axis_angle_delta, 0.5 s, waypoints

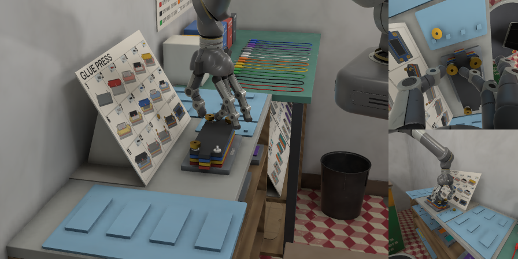R 520 45 85, 0 0 -100, -100 3 0, 27, tips 0 -27 175, 30 96 176, 0 23 178, -30 95 176. Base. Camera -162 1225 616, 49 -78 -39, -85 -52 -1

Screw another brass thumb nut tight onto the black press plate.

position: 0.1 0.0 1.1; rotation: 0.00 0.00 1.00 62.9; gripper: 2.9; thumb: 0.0 0.0 0.0; index: 0.0 2.8 -1.9; middle: 0.0 0.3 0.0; ring: 0.0 2.8 -1.8
base: 0.0 0.0 0.0
